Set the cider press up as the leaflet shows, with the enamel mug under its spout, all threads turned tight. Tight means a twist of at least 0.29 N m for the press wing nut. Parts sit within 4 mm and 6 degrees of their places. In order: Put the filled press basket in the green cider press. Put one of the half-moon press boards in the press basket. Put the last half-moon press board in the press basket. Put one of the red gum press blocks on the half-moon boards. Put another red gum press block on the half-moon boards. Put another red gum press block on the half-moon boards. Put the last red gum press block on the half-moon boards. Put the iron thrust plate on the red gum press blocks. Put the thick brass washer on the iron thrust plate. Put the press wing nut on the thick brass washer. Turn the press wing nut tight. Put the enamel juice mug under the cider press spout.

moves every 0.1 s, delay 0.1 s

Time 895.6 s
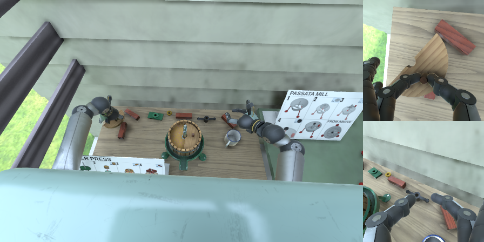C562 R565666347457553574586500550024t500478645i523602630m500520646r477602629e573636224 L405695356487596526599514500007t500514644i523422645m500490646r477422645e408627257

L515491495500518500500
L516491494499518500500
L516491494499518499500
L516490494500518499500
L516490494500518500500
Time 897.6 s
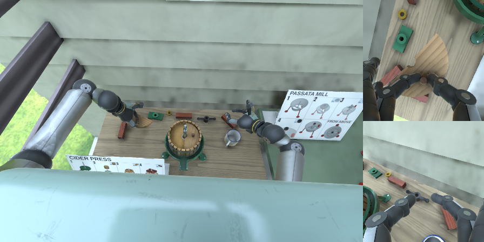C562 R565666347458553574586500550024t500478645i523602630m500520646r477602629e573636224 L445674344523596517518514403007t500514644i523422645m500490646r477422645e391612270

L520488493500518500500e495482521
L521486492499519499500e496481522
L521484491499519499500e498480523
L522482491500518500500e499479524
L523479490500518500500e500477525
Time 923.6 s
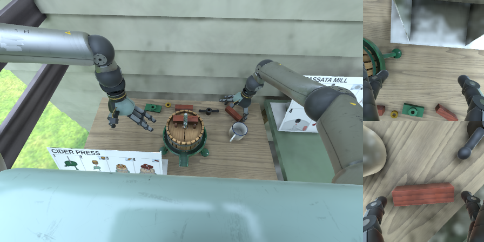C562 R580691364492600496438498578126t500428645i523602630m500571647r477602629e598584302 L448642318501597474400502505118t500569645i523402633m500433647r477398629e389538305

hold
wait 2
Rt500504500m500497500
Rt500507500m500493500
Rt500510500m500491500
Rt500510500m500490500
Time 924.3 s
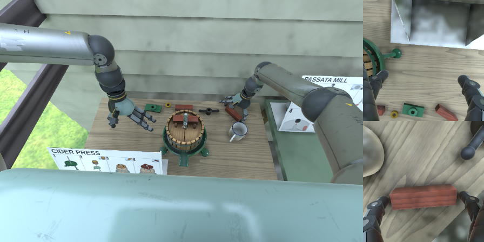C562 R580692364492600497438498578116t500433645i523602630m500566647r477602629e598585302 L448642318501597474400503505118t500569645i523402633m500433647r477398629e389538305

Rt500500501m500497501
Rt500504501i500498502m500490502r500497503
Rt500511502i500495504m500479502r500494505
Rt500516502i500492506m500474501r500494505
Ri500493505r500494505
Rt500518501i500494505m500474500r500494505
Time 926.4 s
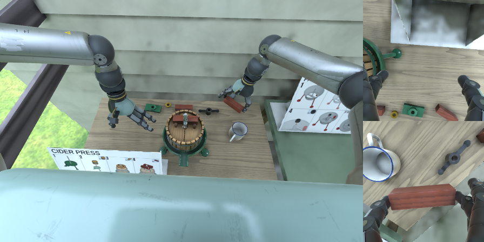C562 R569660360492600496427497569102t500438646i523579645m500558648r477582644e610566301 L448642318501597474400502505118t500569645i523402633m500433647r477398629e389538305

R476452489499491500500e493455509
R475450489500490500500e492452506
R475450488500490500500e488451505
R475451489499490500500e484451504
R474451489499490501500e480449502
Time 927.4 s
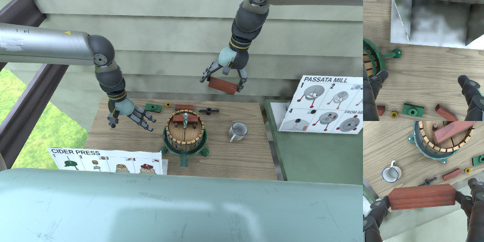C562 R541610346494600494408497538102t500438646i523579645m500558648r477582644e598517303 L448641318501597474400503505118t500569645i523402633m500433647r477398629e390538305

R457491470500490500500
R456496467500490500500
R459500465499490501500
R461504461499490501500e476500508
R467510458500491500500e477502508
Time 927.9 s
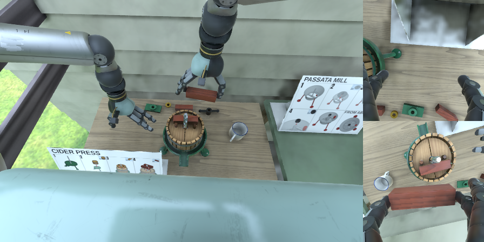C562 R518606330496600492402498520102t500438646i523579645m500558648r477582644e587513306 L448642318501597474400503505118t500569645i523402633m500433647r477398629e390538305

R474515455500491500500e480506508
R483522462500493501500e485512509
R490531475500495501500e487517510
R496537488
R499539496
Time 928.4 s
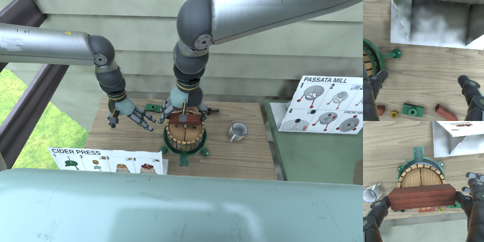C562 R505617311497600492400498505102t500438646i523579645m500558648r477582644e576517311 L448642318501597474400503505118t500569645i523402633m500433647r477398629e390538306

R501535500
R501527500
R501516499
R502506498
hold
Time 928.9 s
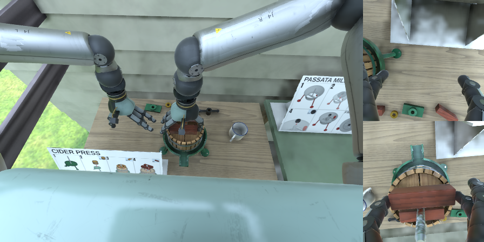C562 R504633310497600491400497505102t500438646i523579645m500558648r477582644e573528315 L448642318501597474400503505118t500569645i523402633m500433647r477398629e390538305

hold
hold
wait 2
R502499500
hold
hold
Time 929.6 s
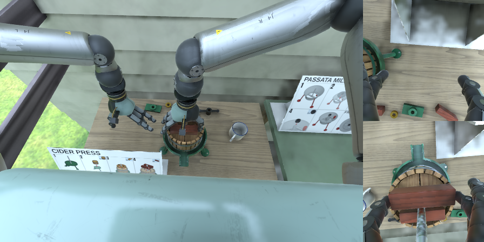C562 R505633310497600492400497505102t500438646i523579645m500558648r477582644e574528315 L448642318501597474400503505118t500569645i523402633m500433647r477398629e390538305

hold
R503502502
R505505506
R505511505
R503516502
R501516500
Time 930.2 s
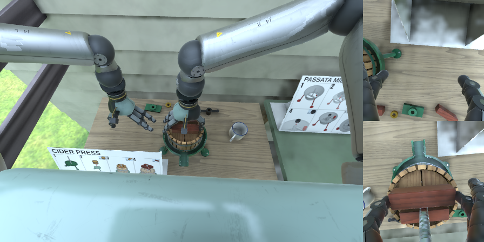C562 R506637312497600491400497505102t500438646i523579645m500558648r477582644e574530315 L448642318501597474400503505118t500569645i523402633m500433647r477398629e390538305

R500513499e495507502
R501510499
R501507499
R501503499t500518502i500499500m500475500
hold
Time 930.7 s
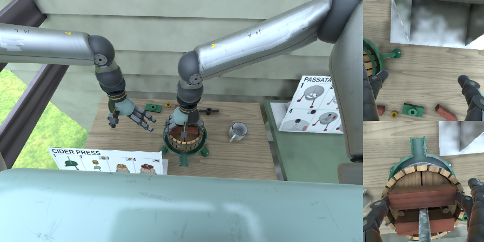C562 R506643312497600491400497505102t500438646i523579645m500558648r477582644e573534316 L448642318501597474400503505118t500569645i523402633m500433647r477398629e390538305

hold
R501500499
Rt500513502m500481501
Rt500504501m500494501
Rt500499500m500501500
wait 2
Rt500499500m500501500
Rt500497501m500503501
hold
Rm500501500
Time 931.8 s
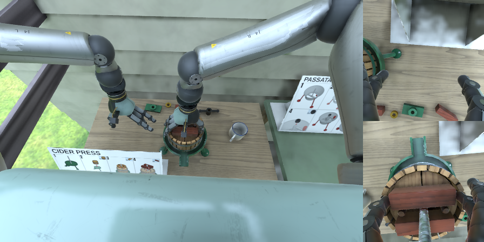C562 R506643313497600492400497505108t500436646i523578645m500562647r477582644e573535316 L448642318501597474400503505118t500569645i523402633m500433647r477398629e390538305

Rt500497500
hold
Rt500496499
R502499498
R502493498
R501485499t500498499i500504498m500502500r500504498
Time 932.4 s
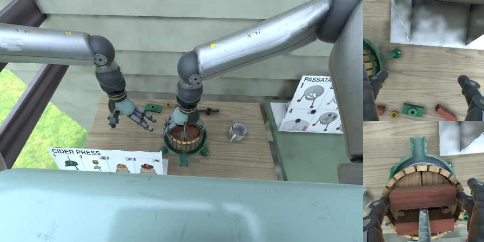C562 R506643312497600491400498505112t500433646i523578645m500562648r477582644e573534316 L448642318501597474400503505118t500569645i523402633m500433647r477398629e390538305

R501482499t500500499i500513493m500503499r500511493
R501484498i500514492m500504499r500511493
R501490499t500500499i500513492r500510493
Rt500499500i500512492r500510492
Rt500499500i500510493r500509493
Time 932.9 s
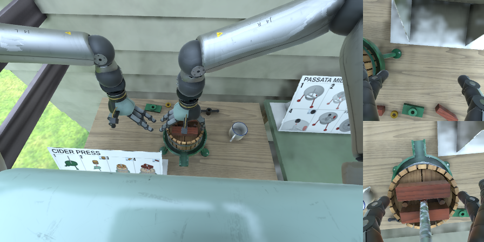C562 R506636313497600492400497505116t500433645i523593636m500566647r477594636e575530315 L448642318501597474400503505118t500569645i523402633m500433647r477398629e390538305

Ri500507494r500507494
R501499499 Lt500502500m500498500
R505494504i500502498 L499500502t500504500m500496500
R511488512i500504496r500502498 L498501506501502500500
R519482521i500504496 L496501509501503500500
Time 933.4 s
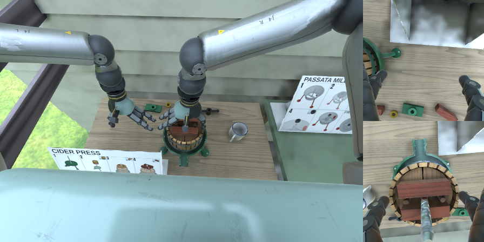C562 R507634314497600492400497505117t500432645i523599632m500566647r477600632e575529315 L448642319501597474400503505124t500572645i523402633m500430647r477398629e390538305

R525477527r500504497e519481490 L495502512501504500500
R528473532e519480489 L493503517502504500500
R530472533r500502498 L491503520502505500500
R536476531 L489504523502506500500
R541482527 L489505524502507500500
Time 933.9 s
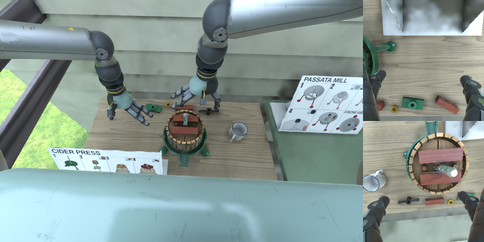C562 R521622331496600491400497505117t500432645i523599632m500566647r477603629e586521310 L443644329500597477401503514126t500573645i523402633m500429647r477398629e391538306

R546489522 L490504524502507500500
R550494516e526496486 L490504523502506500500
R552497505e530496483 L490504522503505500500
R552499494e534499480 L490503520503505500500
R546500483501500499500 L492502516502505500500
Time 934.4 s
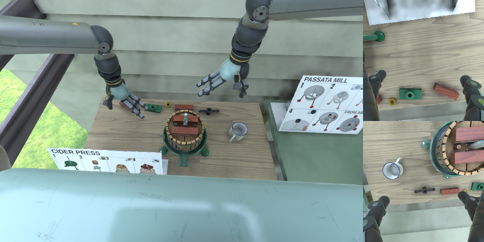C562 R547617339496600491400497505117t500432645i523599632m500566647r477603629e601517301 L437647342498598481403503525126t500573645i523402633m500429647r477398629e394539308

R539500477 L494502512501504500500
R528499480 L495501510501503500500
R519500485 L496501507
R509499492 L498500503501501500500
R502499497 L499500501
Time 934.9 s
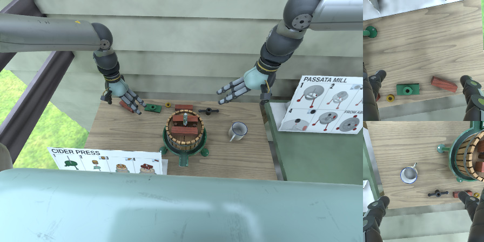C562 R563618330497600492400497505117t500432645i523599632m500566647r477603629e617518290 L434648348497598482405502531126t500573645i523402633m500429647r477398629e396539311

hold
hold
L500499498
hold
hold
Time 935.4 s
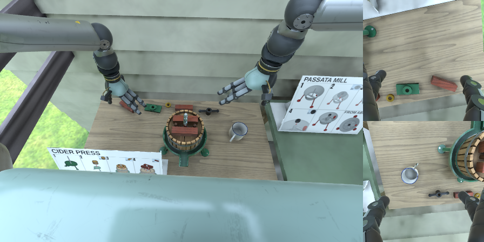C562 R564618330497600492400498505117t500432645i523599632m500566647r477603629e618518289 L434648348497598483405502531126t500573645i523402633m500429647r477398629e397539310

R500500498
hold
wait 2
R500501499 L500501499
R500506499e497506502 L500507499e503505502
R500514499e497514502 L500515499e503513502
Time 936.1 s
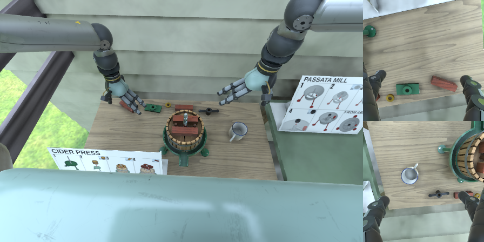C562 R564618330497600492400498505117t500432645i523599632m500566647r477603629e618519289 L434649349497598483405502531126t500573645i523402633m500429647r477398629e397539311

R500522499e498521502 L500521499e503521502
R500525499e498524503 L500524499e502525502
R500522499e499522502 L500522499e502523501
R500519499e499521501 L500519499e502521501
R500521498e499522501 L500520499e502522501
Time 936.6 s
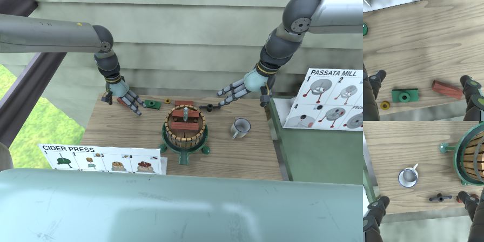C562 R563619330497600492400498505117t500432645i523599632m500566647r477603629e617518290 L434650348497598483405502531126t500573645i523402633m500429647r477398629e397538311

R500521498e499523502 L500521499e502523501
R500519499e499521502 L500520499e502521501
R500516500e498518501 L500516499e501519501
R500511499e498515500 L500510499e501515500
L500503499
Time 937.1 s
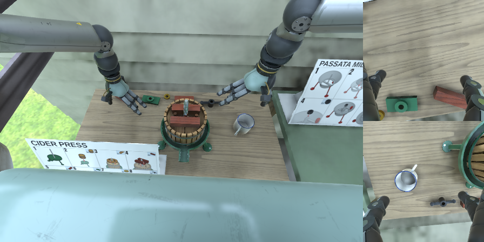C562 R563618330497600492400498505117t500432645i523599632m500566647r477603629e617517290 L434649348497598483405502531126t500573645i523402633m500429647r477398629e397538311

hold
hold
hold
hold
L497502506500501499500
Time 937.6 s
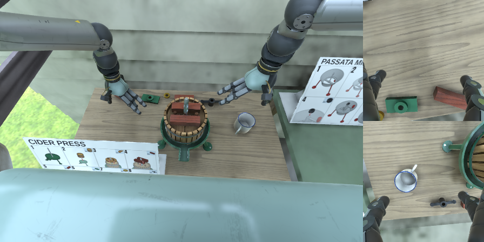C562 R563617330497600492400498505117t500432645i523599632m500566647r477603629e618518289 L434648349497598483405502531126t500573645i523402633m500429647r477398629e397538311

L493505513501503499500
L489508522502506499500
L486510530503508499500
L482512536503510499500e517516511
L482512538503510499500e517522512
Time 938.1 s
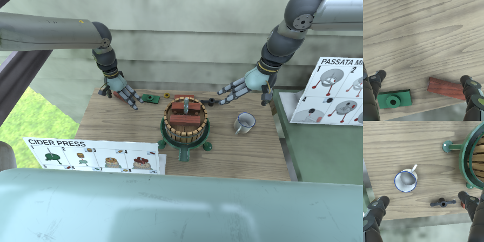C562 R563617330497600492400498505117t500432645i523599632m500566647r477603629e618518289 L429652361497599486409503541126t500573645i523402633m500429647r477398629e401541313

L483512536503509498500e519524512
L484510532503509499500
L488507524503507499500
L493504515502504499500e515514505
L496502507502502500500e508511503
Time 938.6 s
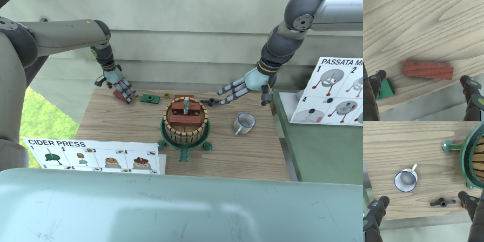C562 R563618330497600492400498505117t500432645i523599632m500566647r477603629e618518289 L421658378498600490416504555126t500573645i523402633m500429647r477398629e410551318

Le503505501
hold
hold
L500498499500500500500
hold
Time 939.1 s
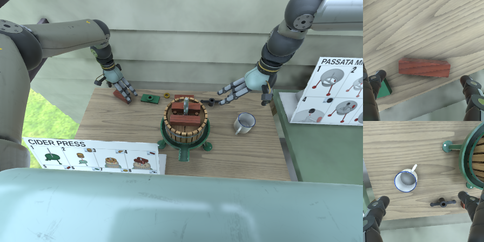C562 R563617330497600492400498505117t500432645i523599632m500566647r477603629e618518289 L420658379498600492417503555126t500573645i523402633m500429647r477398629e411553318

L500503498
L500509497
L500514498
L500515499
L500513498500500501500
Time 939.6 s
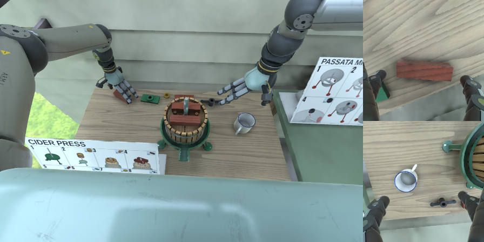C562 R563617330497600492400498505117t500432645i523599632m500566647r477603629e618518289 L420663379498600491417503556126t500573645i523402633m500429647r477398629e412555319

L500511498
L500507499
L500503498
L500500498
hold
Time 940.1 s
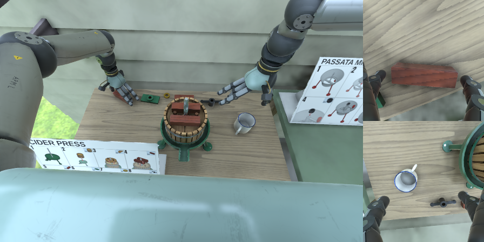C562 R563617330497600492400498505117t500432645i523599632m500566647r477603629e618518289 L420667379497600491417502556126t500573645i523402633m500429647r477398629e415559319

hold
hold
hold
L501499498
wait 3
Lt500496500m500503500
Lt500492500m500507500
Lt500489500m500509500
Lt500490500m500510500
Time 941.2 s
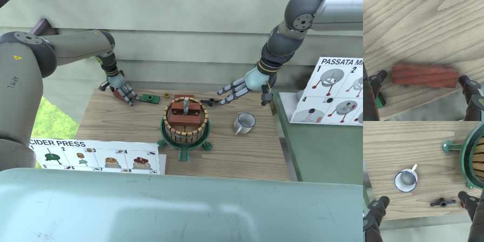C562 R563617330497600492400498505117t500432645i523599632m500566647r477603629e618518289 L420667379497600491417502556119t500569645i523402633m500433647r477398629e415559319

Lt500500501m500503501
Lt500495502i500498498m500511502r500504503
Lt500488502i500501501m500521502r500506505
Lt500483502i500504503m500526501r500506505
Li500505504r500506505
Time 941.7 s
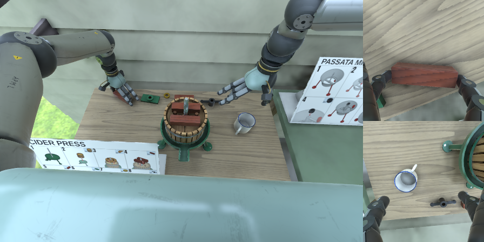C562 R563617330497600492400498505117t500432645i523599632m500566647r477603629e618518289 L420667379497600491417502556103t500563646i523403634m500442648r477401632e415559319

Lt500482501i500505504m500527500r500506505
Li500505504r500507504
Lt500483501r500507504
Lr500507504
L500494498r500507504
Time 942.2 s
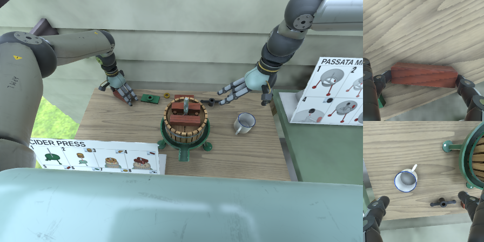C562 R563617330497600492400498505117t500432645i523599632m500566647r477603629e618518289 L420667379497600491417502556102t500561646i523411640m500442648r477411639e415559319

L500484498
L502472495500501500500r500507503
L505461488500504500500r500506503
L509457478500508500500
L513459468500511499500
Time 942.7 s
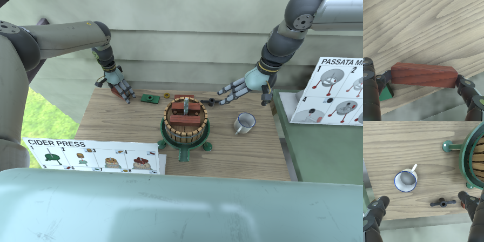C562 R563618329497600492400498505117t500432645i523599632m500566647r477603629e618518289 L421657377497600491418502558102t500561646i523413641m500442648r477420644e408551317

L517462463499513499500
L519464463499514500500
L524465465499514500500
L528467466499514500500e498472493
L533469467499515500500e505469496
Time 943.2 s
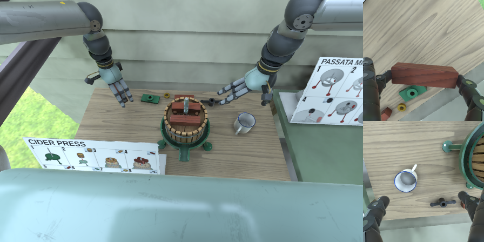C562 R564617330497600492400498505117t500432645i523599632m500566647r477603629e618518289 L431636359495600493435502576102t500562645i523413641m500442648r477422645e394536308

L537470468499515500500e510473499
L540473471499514500500e516473502
L542476474499514500500e522474505
L544478476499514500500e526480508
L547479477500514500500e531479508
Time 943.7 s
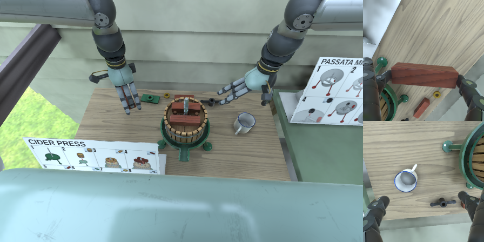C562 R563617330497600492400498505117t500432645i523599632m500566647r477603629e618518290 L450621342493600494458502591102t500562645i523413641m500442648r477422645e400521308

L547480479500513500500e535475506
L547480478499514499500e536478505
L546480478499514499500e534484505
L546480478500513500500e536486505
L544480480500513500500e536487503
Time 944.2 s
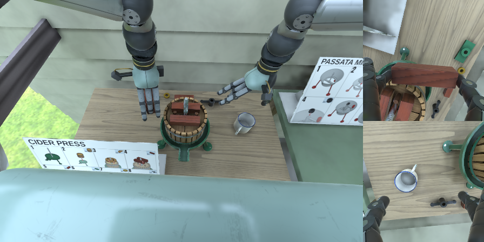C562 R563618330497600492400498505117t500432645i523599632m500566647r477603629e617518290 L476611330491600496483503599102t500562645i523413641m500442648r477422645e417509310

L542482480500512499500e534489501
L536485483500510499500e529491500
L525488487500508500500e522493499
L513493492499505500500e513496499
L505497496
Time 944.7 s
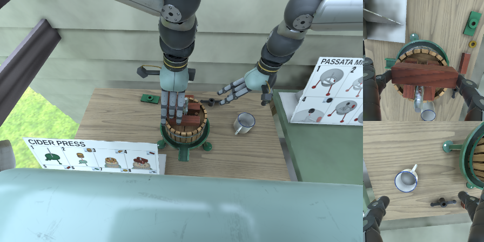C562 R563618330497600492400497505117t500432645i523599632m500566647r477603629e617518290 L496602321490599498504502600102t500562645i523413641m500442648r477422645e434503311

L500499499500500499500
hold
hold
hold
L499499499
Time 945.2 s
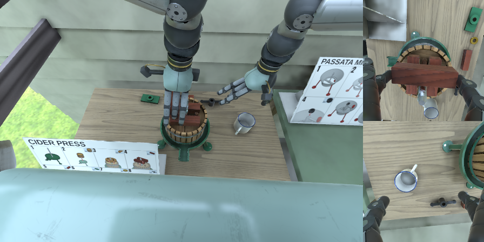C562 R563618330497600492400497505117t500432645i523599632m500566647r477603629e617518290 L498602320491600498505503600102t500562645i523413641m500442648r477422645e435502310

L498499500
hold
hold
hold
L503502498
L507507497
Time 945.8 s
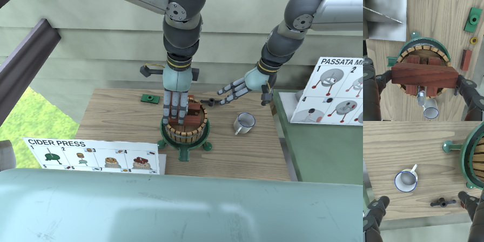C562 R563618330497600492400497505117t500432645i523599632m500566647r477603629e617518289 L498602320491600498505503600102t500562645i523413641m500442648r477422645e435502310

L505512497501499501500
L502516499
L500515499500500500500
L499512499
L498508499
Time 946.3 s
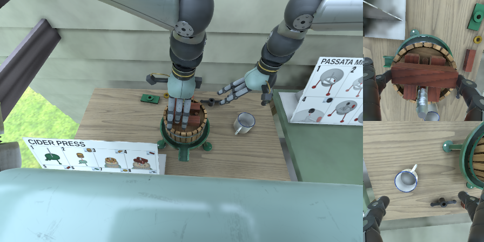C562 R563618330497600492400497505117t500432645i523599632m500566647r477603629e617518289 L500609320490599498504503600102t500562645i523413641m500442648r477422645e439506313

L499506499
L499503499
hold
L499500499
hold
Lt500486502i500499499m500519501
Lt500495501m500506501
